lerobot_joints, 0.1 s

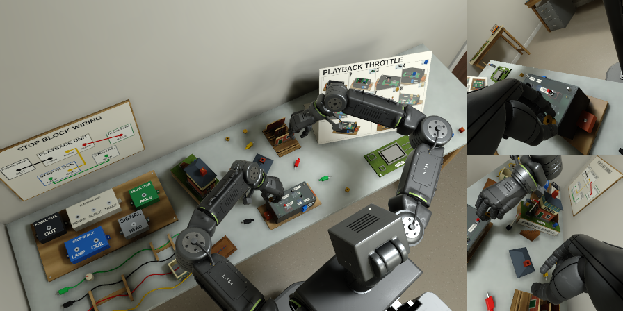R joints 106 69 -100 102 114 -62 -31, 500 -268 1039, -1 -1 -100, 51 86 -2, 8, tips 13 25 104, 13 54 105, 5 36 63, -8 34 56, -17 33 50. L joints 89 12 -99 87 122 -62 -65, 417 -87 928, 1 2 -100, 62 78 2, 8, tips 13 -29 104, 20 -49 105, 5 -49 105, -8 -36 47, -18 -35 43. Torso joints 701. Base. Camera 67 393 2256, 37 -32 -87, -64 -77 2
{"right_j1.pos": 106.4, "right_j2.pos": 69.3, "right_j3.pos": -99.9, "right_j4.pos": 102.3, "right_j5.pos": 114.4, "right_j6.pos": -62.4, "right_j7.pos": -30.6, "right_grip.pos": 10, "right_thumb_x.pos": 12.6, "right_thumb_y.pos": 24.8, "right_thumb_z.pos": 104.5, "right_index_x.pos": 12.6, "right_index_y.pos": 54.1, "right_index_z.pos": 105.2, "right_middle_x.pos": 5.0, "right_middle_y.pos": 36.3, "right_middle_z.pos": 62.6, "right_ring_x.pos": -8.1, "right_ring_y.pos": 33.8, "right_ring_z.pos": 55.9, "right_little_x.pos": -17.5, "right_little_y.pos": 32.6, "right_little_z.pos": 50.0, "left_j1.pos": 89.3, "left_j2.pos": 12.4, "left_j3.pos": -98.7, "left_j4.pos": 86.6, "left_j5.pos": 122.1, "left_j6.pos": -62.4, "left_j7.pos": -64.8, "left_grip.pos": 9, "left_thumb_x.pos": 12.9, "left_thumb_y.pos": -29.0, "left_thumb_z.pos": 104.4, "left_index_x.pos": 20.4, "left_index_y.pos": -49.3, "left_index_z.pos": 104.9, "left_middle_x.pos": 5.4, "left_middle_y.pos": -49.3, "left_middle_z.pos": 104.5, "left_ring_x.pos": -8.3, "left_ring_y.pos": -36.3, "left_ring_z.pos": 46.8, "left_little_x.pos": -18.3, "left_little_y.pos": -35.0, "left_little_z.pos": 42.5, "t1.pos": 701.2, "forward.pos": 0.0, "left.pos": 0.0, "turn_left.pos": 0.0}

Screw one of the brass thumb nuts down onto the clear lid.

{"right_j1.pos": 106.7, "right_j2.pos": 69.4, "right_j3.pos": -99.8, "right_j4.pos": 102.4, "right_j5.pos": 114.5, "right_j6.pos": -62.7, "right_j7.pos": -30.5, "right_grip.pos": 10, "right_thumb_x.pos": 12.7, "right_thumb_y.pos": 24.8, "right_thumb_z.pos": 104.5, "right_index_x.pos": 12.3, "right_index_y.pos": 54.0, "right_index_z.pos": 105.3, "right_middle_x.pos": 4.9, "right_middle_y.pos": 36.2, "right_middle_z.pos": 62.4, "right_ring_x.pos": -8.2, "right_ring_y.pos": 33.8, "right_ring_z.pos": 55.3, "right_little_x.pos": -17.9, "right_little_y.pos": 32.5, "right_little_z.pos": 49.4, "left_j1.pos": 89.0, "left_j2.pos": 6.1, "left_j3.pos": -98.5, "left_j4.pos": 76.6, "left_j5.pos": 128.2, "left_j6.pos": -76.1, "left_j7.pos": -85.6, "left_grip.pos": 0, "left_thumb_x.pos": 11.9, "left_thumb_y.pos": -41.2, "left_thumb_z.pos": 100.7, "left_index_x.pos": 19.4, "left_index_y.pos": -44.6, "left_index_z.pos": 103.1, "left_middle_x.pos": 5.2, "left_middle_y.pos": -45.6, "left_middle_z.pos": 103.2, "left_ring_x.pos": -8.4, "left_ring_y.pos": -36.5, "left_ring_z.pos": 46.7, "left_little_x.pos": -17.7, "left_little_y.pos": -34.2, "left_little_z.pos": 43.2, "t1.pos": 699.3, "forward.pos": 0.0, "left.pos": 0.1, "turn_left.pos": 0.0}
